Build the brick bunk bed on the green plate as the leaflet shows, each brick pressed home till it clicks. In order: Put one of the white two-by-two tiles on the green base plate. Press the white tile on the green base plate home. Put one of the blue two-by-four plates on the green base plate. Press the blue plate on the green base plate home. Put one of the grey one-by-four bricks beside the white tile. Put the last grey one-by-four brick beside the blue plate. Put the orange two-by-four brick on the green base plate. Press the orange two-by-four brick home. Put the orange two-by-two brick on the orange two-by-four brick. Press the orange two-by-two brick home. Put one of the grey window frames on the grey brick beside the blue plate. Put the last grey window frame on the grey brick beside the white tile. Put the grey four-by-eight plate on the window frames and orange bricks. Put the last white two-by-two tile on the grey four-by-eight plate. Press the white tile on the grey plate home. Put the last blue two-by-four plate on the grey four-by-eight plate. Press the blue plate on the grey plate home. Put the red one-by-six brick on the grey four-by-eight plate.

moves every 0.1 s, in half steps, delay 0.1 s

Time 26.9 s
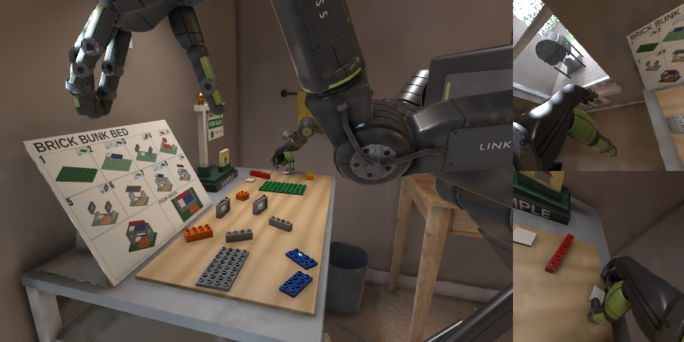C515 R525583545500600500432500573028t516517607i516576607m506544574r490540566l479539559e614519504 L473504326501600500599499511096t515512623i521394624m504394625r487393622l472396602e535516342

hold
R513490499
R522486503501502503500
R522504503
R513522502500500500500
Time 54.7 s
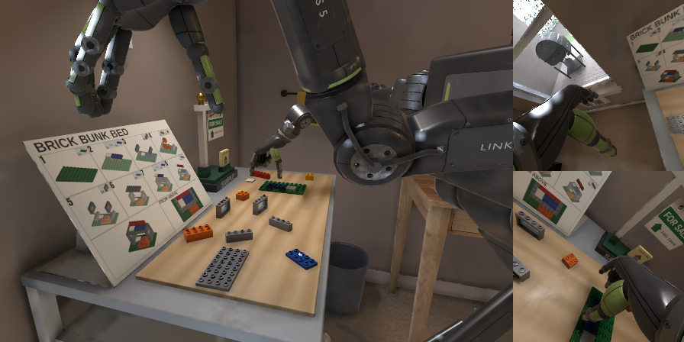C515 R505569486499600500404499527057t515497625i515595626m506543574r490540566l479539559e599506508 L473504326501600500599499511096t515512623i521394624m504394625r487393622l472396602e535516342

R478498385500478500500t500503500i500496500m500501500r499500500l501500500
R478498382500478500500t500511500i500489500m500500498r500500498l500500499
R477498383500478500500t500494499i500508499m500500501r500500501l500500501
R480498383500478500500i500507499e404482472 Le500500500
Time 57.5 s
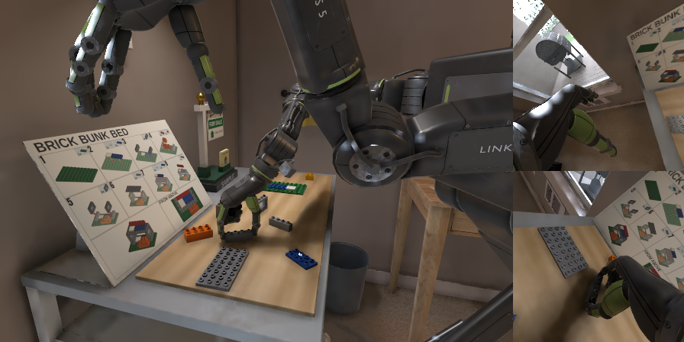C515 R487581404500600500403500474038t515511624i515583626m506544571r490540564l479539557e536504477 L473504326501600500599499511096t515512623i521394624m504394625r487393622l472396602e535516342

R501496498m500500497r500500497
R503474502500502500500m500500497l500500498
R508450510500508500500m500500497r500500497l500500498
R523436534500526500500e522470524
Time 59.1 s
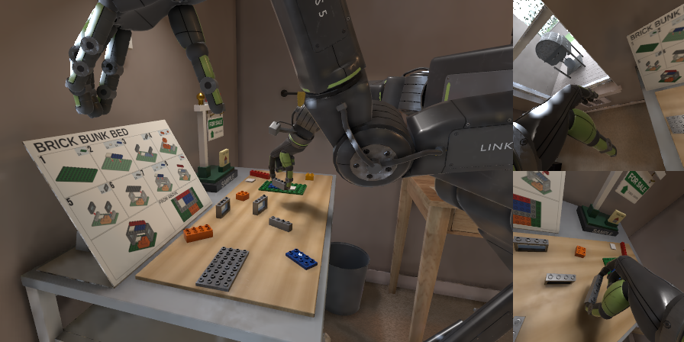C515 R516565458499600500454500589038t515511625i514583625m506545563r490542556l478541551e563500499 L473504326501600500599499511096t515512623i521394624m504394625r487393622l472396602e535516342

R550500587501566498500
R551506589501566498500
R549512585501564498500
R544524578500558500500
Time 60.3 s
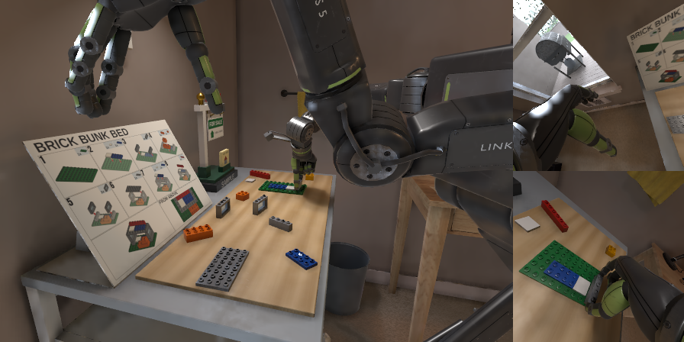C515 R534576489501600500532500595038t515511625i514583625m506545563r490542556l478541551e583504506 L473504326501600500599499511096t515512623i521394624m504394625r487393622l472396602e535516342

R501498496499498502500
R499498494
R501500496500498500500
R501502498
R501502498
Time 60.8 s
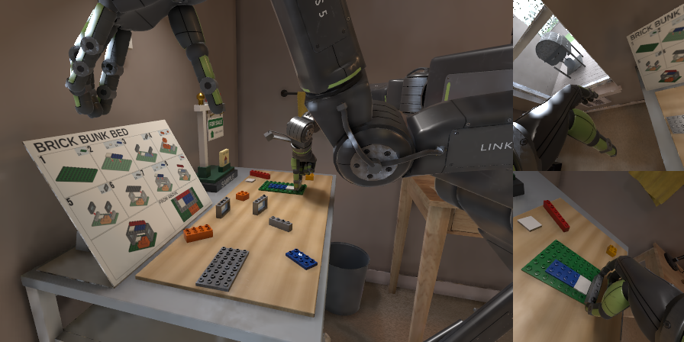C515 R534577488500600500531500595038t515511625i514583625m506545563r490542556l478541551e583504506 L473504326501600500599499511096t515512623i521394624m504394625r487393622l472396602e535516342

R501502498
hold
R503498499
R502500501
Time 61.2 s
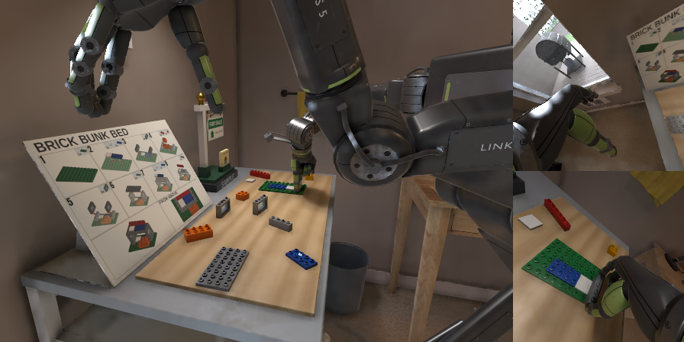C515 R534577488500600500530500595038t515511625i514583625m506545563r490542556l478541551e582504506 L473504326501600500599499511096t515512623i521394624m504394625r487393622l472396602e535516342

hold
R499498497
R499498497
hold
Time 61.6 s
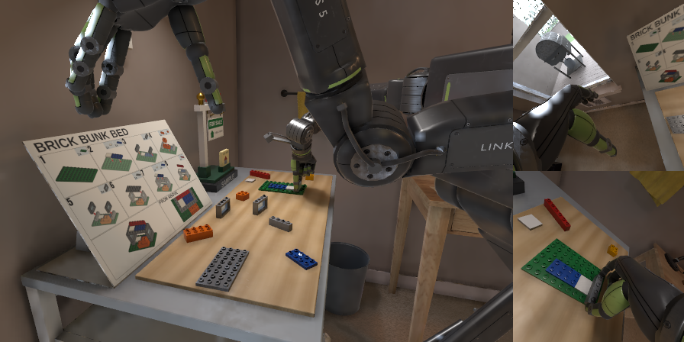C515 R534578489501600500530500595038t515511625i514583625m506545563r490542556l478541551e582504506 L473504326501600500599499511096t515512623i521394624m504394625r487393622l472396602e535516342

R503500499
R504504498
R504508498
R504512498
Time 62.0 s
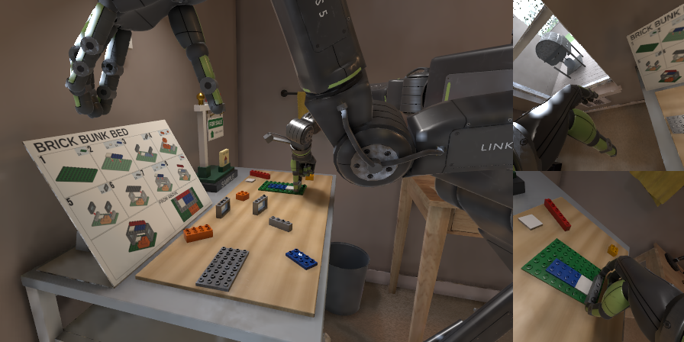C515 R534578489500600500530500595038t515511625i514583625m506545563r490542556l478541551e582504506 L473504326501600500599499511096t515512623i521394624m504394625r487393622l472396602e535516342

R504516498
R505516496
R505520496
R505524496
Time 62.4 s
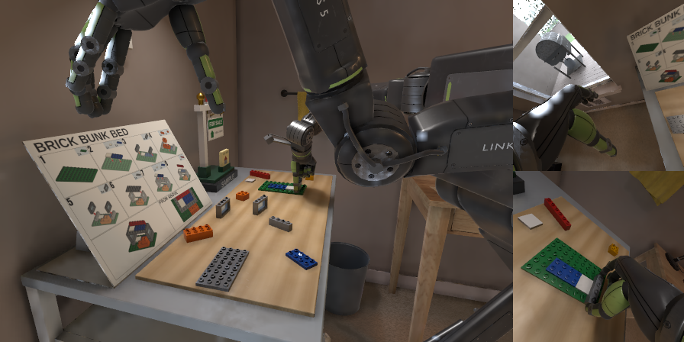C515 R534579489500600501530499595038t515510625i514583625m506545563r490542556l478541551e582504506 L473504326501600500599499511096t515512623i521394624m504394625r487393622l472396602e535516342

R507528497
R502498501498500499500
hold
R500502500
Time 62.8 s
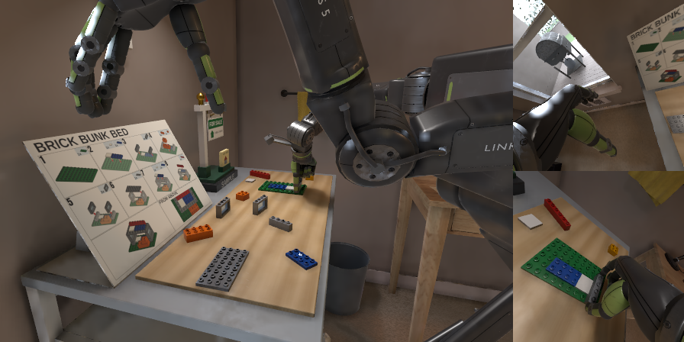C515 R534579488500600502530498595038t515511624i514583625m506545563r490542556l478541551e581504506 L473504326501600500599499511096t515512623i521394624m504394625r487393622l472396602e535516342

hold
hold
hold
R504498498498500499500t501518498i502483498
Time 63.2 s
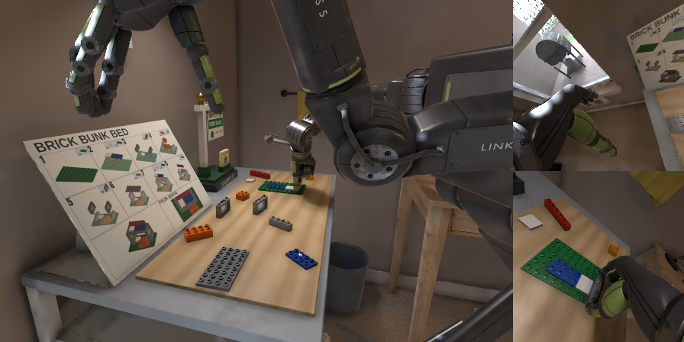C515 R533579489500600501531499595038t515511624i514583625m506545563r490542556l478541551e581504506 L473504326501600500599499511096t515512623i521394624m504394625r487393622l472396602e535516342

R504496498t500502500i500498500
R502494497t500498500i500502500
R502492497t500496500i500504500
R500472493499496502500t500491500i500508500m500499502r500499502l500499501
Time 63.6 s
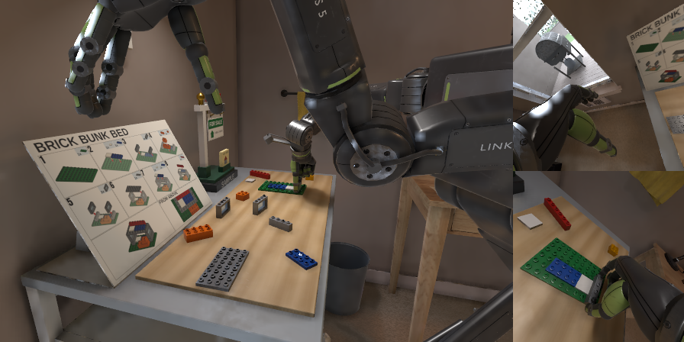C515 R534579489501600500531499595040t515509624i514584625m506545563r490542556l478541551e582504506 L473504326501600500599499511096t515512623i521394624m504394625r487393622l472396602e535516342

R498454482499490502500t500488499i500512500m500499506r500499504l500499504
R488450449500476500500t500492500i500507501m500498507l500499503
R478458418501460498500t500497500m500499507r500499506l501499505
R472474397501450498500i501499500m500500505
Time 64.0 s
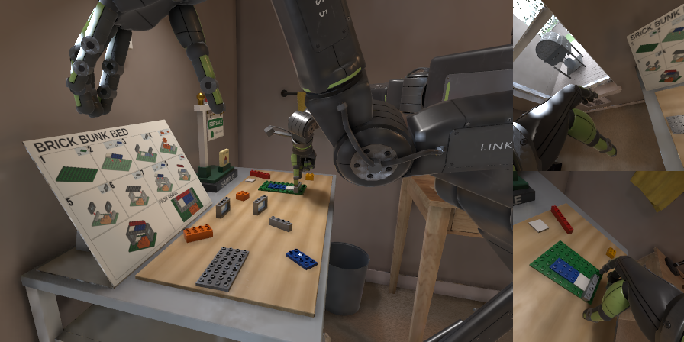C515 R532571484500600500522500598057t515498624i514596625m506543568r490541559l478540554e581503506 L473504326501600500599499511096t515512623i521394624m504394625r487393622l472396602e535516342

R471486392500448500500m500501504r500499505l500500503
R471494389498448499500r500500502l500500502e411494464
R470496391498448499500r500500502e411492457
R470498391499446502500l501500501e415496451
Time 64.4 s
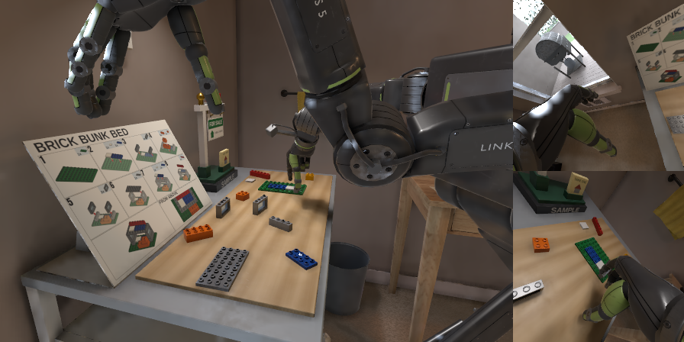C515 R525568461501600500484500599056t515498624i515595625m506543574r490540565l478540558e564503500 L473504326501600500599499511096t515512623i521394624m504394625r487393622l472396602e535516342

R471498392499446502500l501500501e420498447
R471498392500446500500
R470500393500448500500
R473512403498454499500
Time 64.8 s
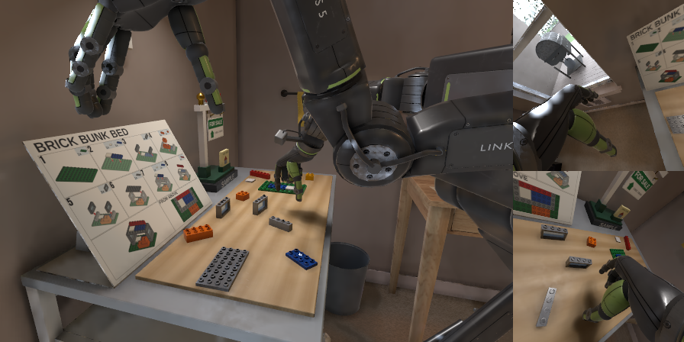C515 R519568440501600500450501587056t515498624i515595625m506544574r490540566l479540559e545502487 L473504326501600500599499511096t515512623i521394624m504394625r487393622l472396602e535516342

R480522419497462501500e455504448
R487530451499476502500e473510468
R496530481499490502500
R502520497
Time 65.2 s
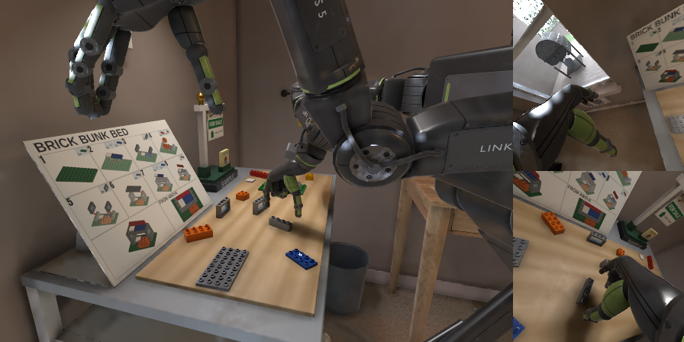C515 R513573420502600500425501566056t515498624i515595625m506544574r490540566l479540559e535504476 L473504326501600500599499511096t515512623i521394624m504394625r487393622l472396602e535516342

hold
hold
hold
R498510499t501506500i500493500
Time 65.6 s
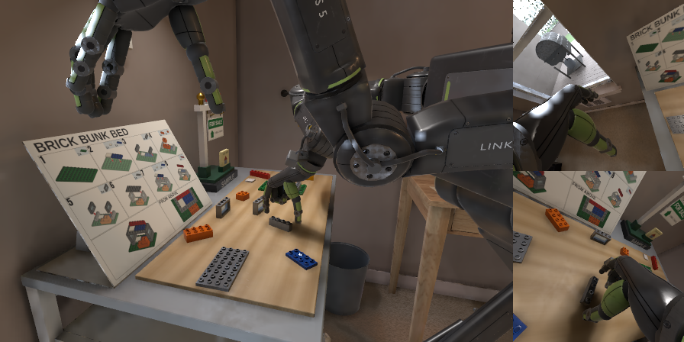C515 R513575420501600500424501565056t515498624i515595625m506544574r490540566l479540559e535506476 L473504326501600500599499511096t515512623i521394624m504394625r487393622l472396602e535516342

R496522499t501512500i500487500
R497524498t500512500i500487500
R501518498t500511500i500493500
R501508498t500499500i500499500
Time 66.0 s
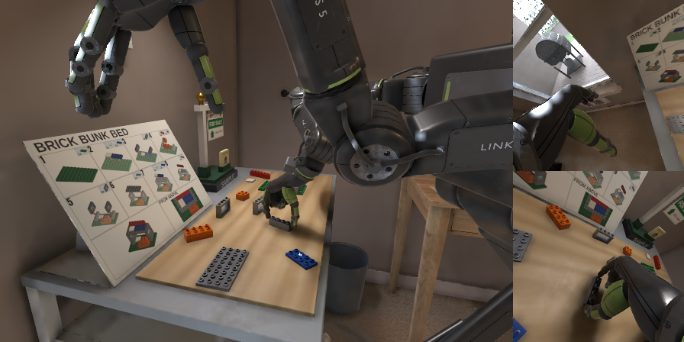C515 R512579420501600500424501565041t515507624i515584625m506544574r490540566l479540559e535508475 L473504326501600500599499511096t515512623i521394624m504394625r487393622l472396602e535516342

Rt501510500i501488500m500500499r500500499
Rt501522498i502477497m500500497r500500497l500500497
R503498499t502532495i503469494
Ri503471494m500500497r500500497
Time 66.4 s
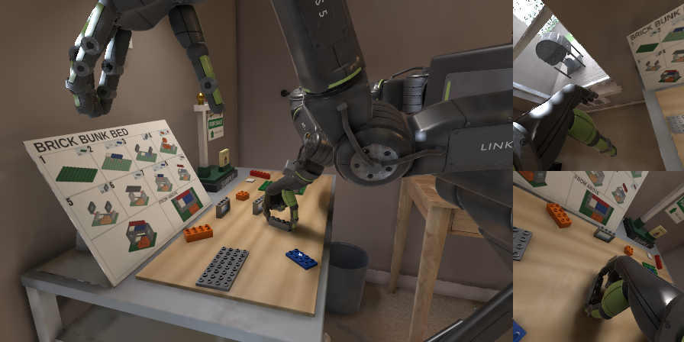C515 R512581420501600500424501565039t515509625i515581625m506544572r490540564l479540557e535508475 L473504326501600500599499511096t515512623i521394624m504394625r487393622l472396602e535516342

R503494499500502500500t502532494i503469493m500500497r500500497l501501498
R502470504m500500497l501501498
R500444514502506501500m500500497r500500497l501501498
R497434548502520501500m500500497r500500497l500500498e528462538
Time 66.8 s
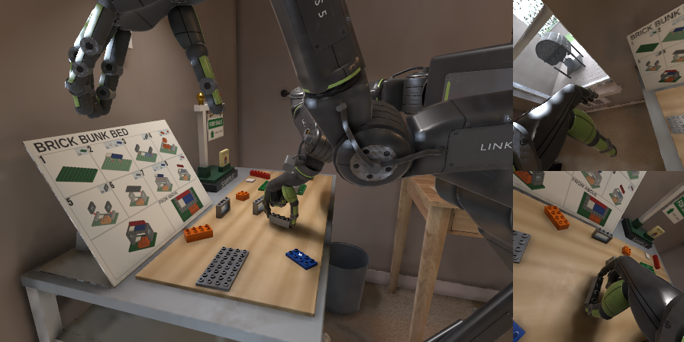C515 R512577421501600499425501566038t515510624i515582625m506544568r490540561l479541555e535507476 L473504326501600500599499511096t515512623i521394624m504394625r487393622l472396602e535516342

R495438583500536500500e547464556
R494454606500548500500m500500497r500501497l500500498e563476564 Le500500500
R490470619502552501500e569488563
R492486620502554501500e565498551
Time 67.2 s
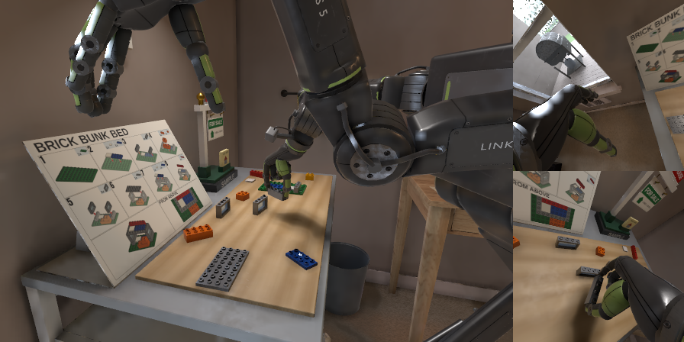C515 R511566440501600500447501585038t515510624i515582625m506544565r490541558l479541552e545500487 L473504326501600500599499511096t515512623i521394624m504394625r487393622l472396602e535516342

R492492620502554501500m500501498r499501499l500501499
R491498621502554501500
R492498624500554500500
R493500623500554500500t503531494r500502499
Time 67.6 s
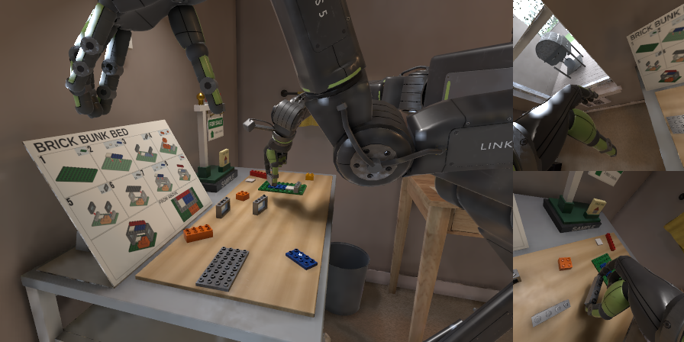C515 R509564467500600500485500599039t515510624i515582625m506545563r490542556l478542551e559501497 L473504326501600500599499511096t515512623i521394624m504394625r487393622l472396602e535516342

R492504620502552501500
R493516608502548501500
R494530592502542501500
R495540554502526501500
